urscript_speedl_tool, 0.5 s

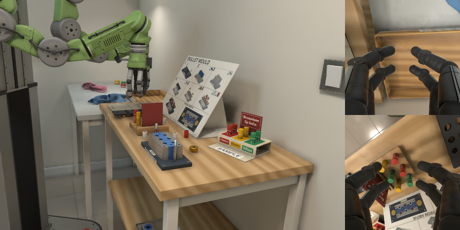R -125 210 1081, 0 100 -1, 13 1 99, 56, tips 18 -41 147, 18 32 145, -18 31 145, -18 -32 145. L -159 278 1623, 0 100 0, -31 0 95, 25, tips 18 21 146, 18 -20 146, -18 -20 146, -18 21 147. Base. Camera 346, 1 26 96, 100 -4 0

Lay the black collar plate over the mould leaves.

speedl(in_tool([0.093, 0.213, 0.109, 0.00, 0.00, -0.82]), a=5) # right
rq_move(117) # right
set_thumb([0.000, 0.003, 0.001]) # right
set_index([0.000, 0.002, 0.001]) # right
set_middle([0.000, 0.002, 0.001]) # right
set_ring([0.000, 0.000, 0.000]) # right
speedl(in_tool([0.000, 0.000, 0.000, 0.00, 0.00, 0.00]), a=5) # left
rq_move(204) # left
set_thumb([0.000, 0.000, 0.000]) # left
set_index([0.000, 0.000, 0.000]) # left
set_middle([0.000, 0.000, 0.000]) # left
set_ring([0.000, 0.000, 0.000]) # left
set_base([0.000, 0.000, 0.000])
